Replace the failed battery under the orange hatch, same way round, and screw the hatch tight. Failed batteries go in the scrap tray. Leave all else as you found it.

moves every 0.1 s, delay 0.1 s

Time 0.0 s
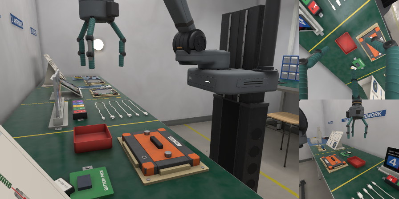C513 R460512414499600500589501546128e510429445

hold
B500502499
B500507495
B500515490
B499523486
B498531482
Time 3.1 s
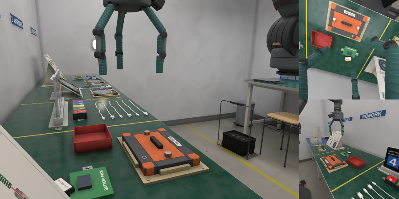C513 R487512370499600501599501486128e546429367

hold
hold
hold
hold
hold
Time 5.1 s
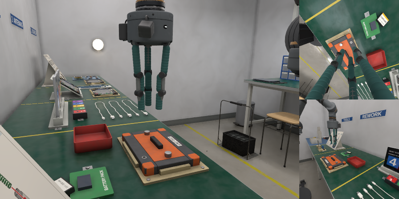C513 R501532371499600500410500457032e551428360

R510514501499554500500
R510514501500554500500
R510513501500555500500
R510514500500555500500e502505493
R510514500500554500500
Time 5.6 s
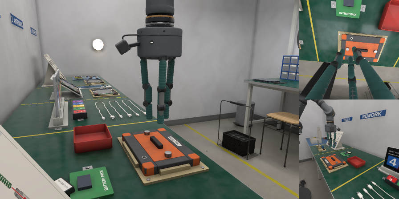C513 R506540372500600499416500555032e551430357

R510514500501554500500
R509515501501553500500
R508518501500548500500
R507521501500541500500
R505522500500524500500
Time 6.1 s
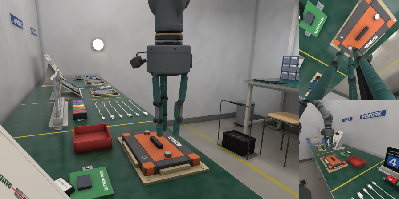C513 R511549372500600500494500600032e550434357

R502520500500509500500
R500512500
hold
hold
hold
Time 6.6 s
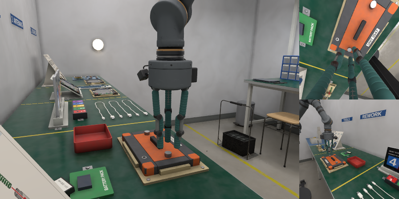C513 R511555372500600499502501600032e548436358

R500507501
R500515502
R500517501
R500514500
R500508500
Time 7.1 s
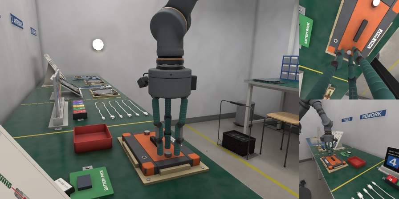C513 R511561373500600500502500600032e544440359

hold
hold
R500500499500500500475
hold
R500500500
hold
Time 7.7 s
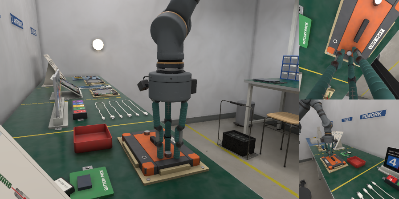C513 R511562372500600500502500600025e544440359

hold
hold
hold
hold
R500499500501496500500
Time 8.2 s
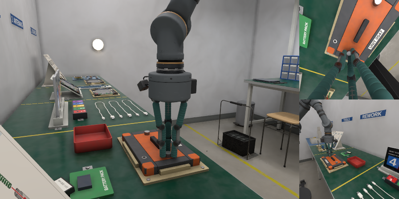C513 R511562373500600500502500600016e544440359

R500499500501477500500
R500499500500456500500
R500499500500447500500
R500499500500445500500
R500499500500445500500
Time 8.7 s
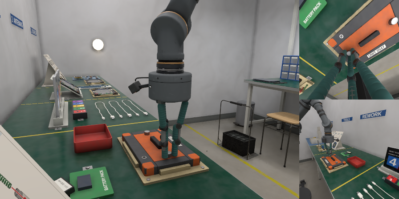C513 R511562373500600500441500581016e543439360

R500499500500444500500
R500500500500444500500
R500500500500445500500
R500500500500445500500
R500500500500445500500
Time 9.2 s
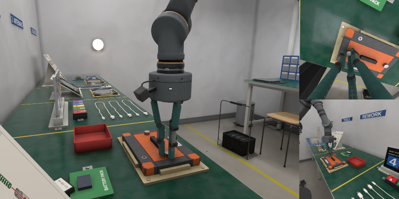C513 R511562373500600500401500489016e541437362

R500500500500445500500
R500500500500445500500
R500500500501444500500
R500500500501445500500e499499500
R500500500500445500500
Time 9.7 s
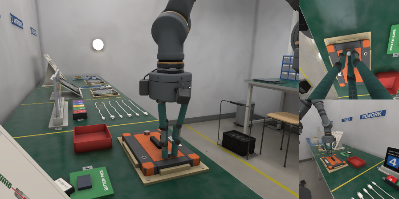C513 R511562373500600500460500408016e540436364

R500500500500444500500
R500500500501445500500
R500500500501445500500
R500500500501445500500
R500500500500445500500
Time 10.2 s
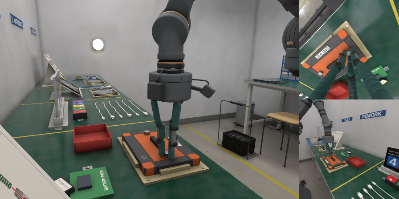C513 R511562372500600500559500420016e538435366

R500500500500445499500
R500500500501445500500
R500500500501445500500
R500500500501445500500
R500500500500444500500
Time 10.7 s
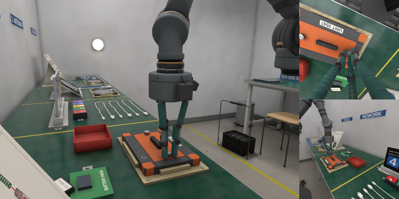C513 R511562372500600500599500511016e537435369

R500500500500449500511
R500500500501468500500
hold
R500500500500499500500
hold
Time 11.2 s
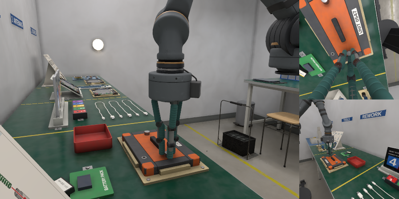C513 R511562372500600500575500566016e537435370

hold
hold
hold
R500500500500504500500
R500500500500523500500
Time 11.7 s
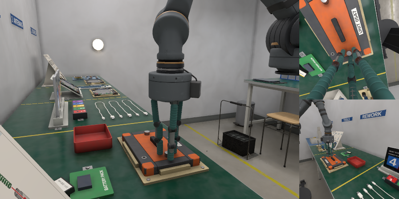C513 R512562372500600500576500565027e537435370

R500500500500544500500
R500500500500554500500
R500500500500555500500e502501492
R500500500500555500500
R501500500500555500500
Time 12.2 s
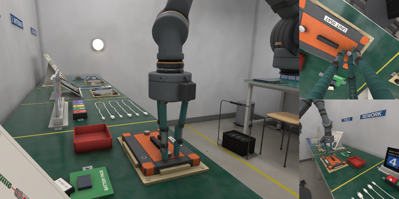C513 R511562373500600500599500484027e538435367

R500500501500555500500
R500500501500555500500
R500500500500555500500
R500500499500555500500
R500500500500555500500
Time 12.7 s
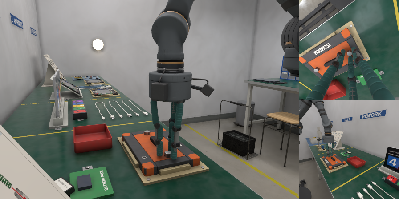C513 R512562373500600500536500407027e539436365

R500500500500555500500
R500500500500555500500
R500500500500555500500
R500500500500555500500
R500500500500555500500
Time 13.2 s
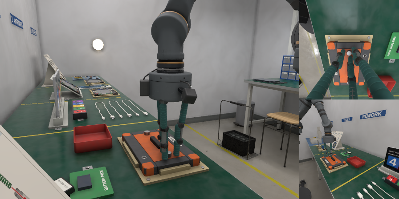C513 R512562373500600500437500422027e540437363

R500500500500555500500
R500500500500556500500
R500500500501556500500
R500500500501555500500
R500500500500555500500
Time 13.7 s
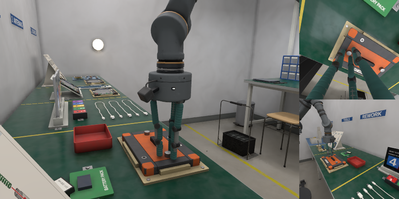C513 R512562373500600500401500516027e542438361

R500500500500554500500
R500500500500555500500
R500500500500555500500
R500500500500555500500
R500500500500552500500
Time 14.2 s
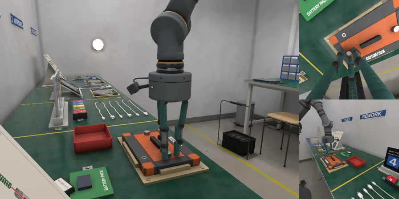C513 R511562373500600500464501593027e543440360

R500500500501532500500
R500500500501511500500
hold
hold
R500500500500499500479
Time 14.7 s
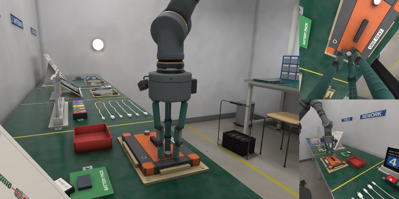C513 R512562373500600500503500600027e544440359

hold
hold
hold
hold
hold
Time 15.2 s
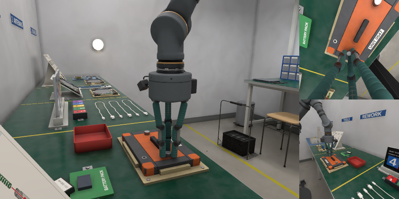C513 R511562372500600500502500600017e544440359

hold
hold
R500500501500497500500
R500500501500477500500e502502499
R500500500500456500500
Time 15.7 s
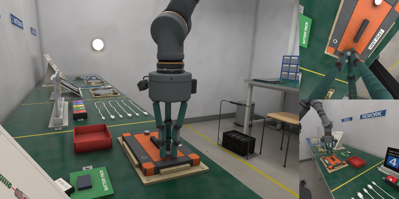C513 R511562372500600500496500600016e544440359

R500500500500446500500
R500500500500445500500
R500500500500445500500
R500500500500445500500
R500500500500444500500
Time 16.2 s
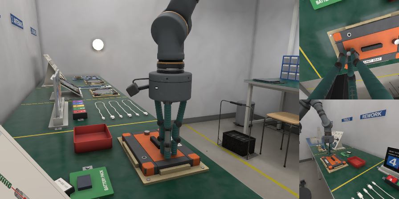C513 R512562372500600500413500550016e543439360

R500500500500445500500
R500500500500445500500
R500500500500444500500
R500500500500445500500
R500500500501445500500
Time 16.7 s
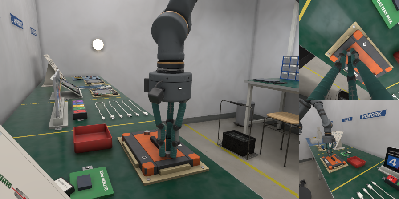C513 R512562373500600500414500449016e541437363

R500500500501445500500
R500500500500445500500
R500500500500445499500
R500500500500445499500
R500500500500444500500
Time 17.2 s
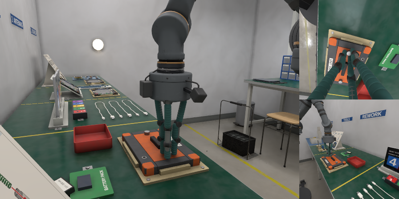C513 R512562372500600500500500400016e539436365

R500500500500444500500
R500500500501445500500
R500500500501445500500
R500500500500445500500
R500500500500445500500
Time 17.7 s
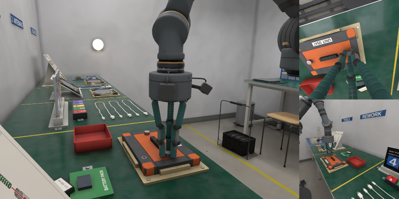C513 R512562372500600500587500450016e538435368

R500500500501445500500
R500500500501445500500
R500500500501444500500
R500500500500449500511
R500500500500468500500
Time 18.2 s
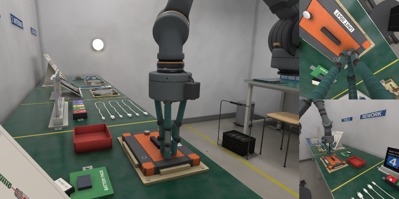C513 R512562372500600500587500550016e537435370

hold
hold
R500500500501504500500
R500500501500523500500
R500500500500544500500e500501493
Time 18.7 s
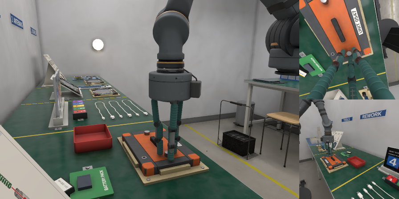C513 R512562372500600500580500560027e537435370

R500500500500554500500
R500500499500555500500
R500500501500555500500
R500500501500555500500
R500500500500556500500
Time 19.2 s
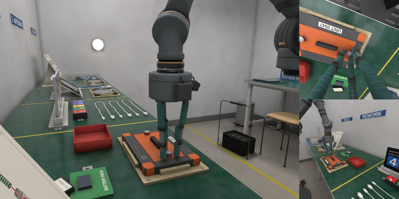C513 R512562373500600500594500465027e538435367

R500500499500555500500
R500500500500556500500
R500500500500556500500
R500500500500555500500
R500500500500554500500
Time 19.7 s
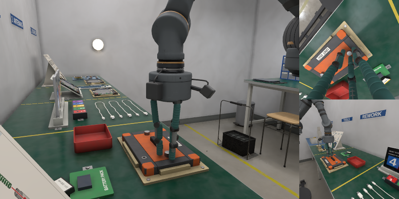C513 R511562372500600500516500401027e539436365

R500500500500555500500
R500500500500555500500
R500500500500555500500
R500500500500555500500
R500500500500555500500
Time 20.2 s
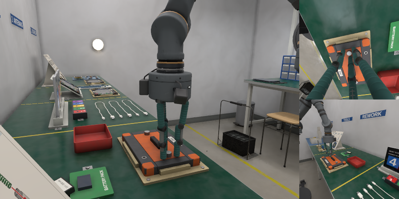C513 R511562373500600500422500437027e540437363

R500500500500555500500
R500500500500555500500
R500500500501555500500
R500500500501555500500e505504493
R500500500500555500500
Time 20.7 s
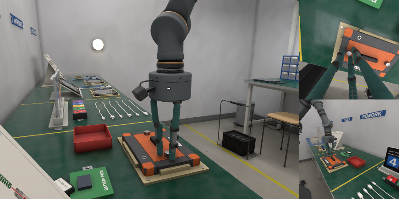C513 R511562373500600500406500535027e542439361

R500500500500556500500
R500500500500552500500
R500500500501532500500
R500500500501511500500
hold
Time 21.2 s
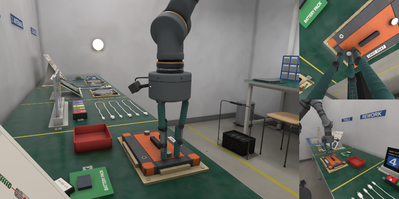C513 R512562372500600500461500592027e543440359

R500500500500499500479
R500500500
hold
hold
hold
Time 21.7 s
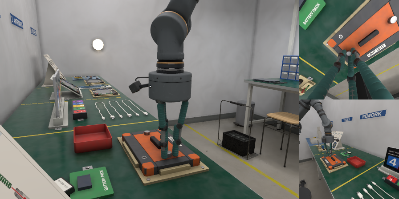C513 R512562372500600500461500592017e543440359

hold
hold
hold
R500500500500497500500
R500500500500477500500
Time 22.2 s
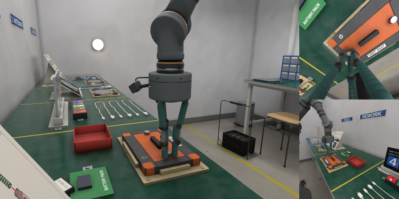C513 R512562372500600500461500592016e543440359

R500500500500456500500
R500500500500446500500
R500500500500445500500
R500500500500445500500
R500500500500445500500
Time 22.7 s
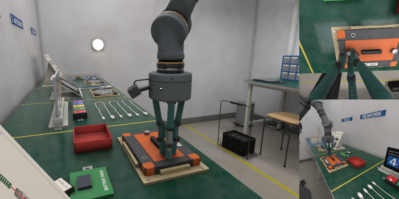C513 R512562372500600500405500531016e542438361

R500500500500444500500
R500500500500444500500
R500500500500445500500
R500500500500445500500
R500500500500445500500
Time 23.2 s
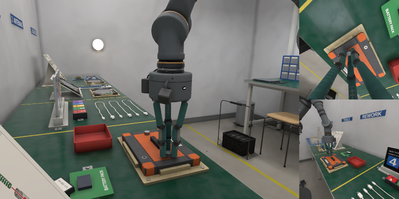C513 R512562372500600500426500432016e540437363

R500500500501445500500
R500500500501445500500e498500501
R500500500500445500500
R500500500500445500500
R500500500501445500500
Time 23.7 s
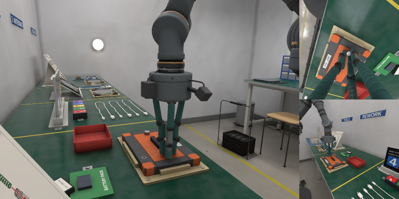C513 R512562372500600500521500402016e539436365

R500500500501445500500
R500500500501445500500
R500500500501444500500
R500500500501444500500
R500500500500445500500
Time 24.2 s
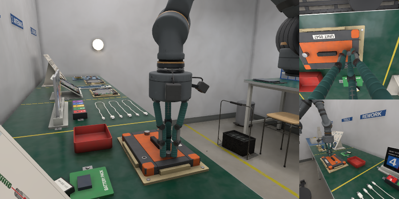C513 R512562372500600500595500470016e538435368

R500500500500445500500
R500500500501445500500
R500501500501449500500
R500501500500468500500
hold
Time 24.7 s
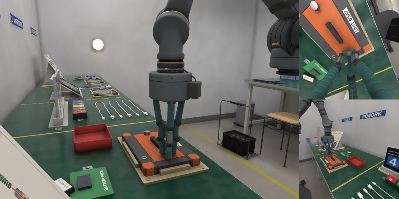C513 R512562372500600500578500562016e537435370

hold
hold
R500501500500500500511
hold
hold
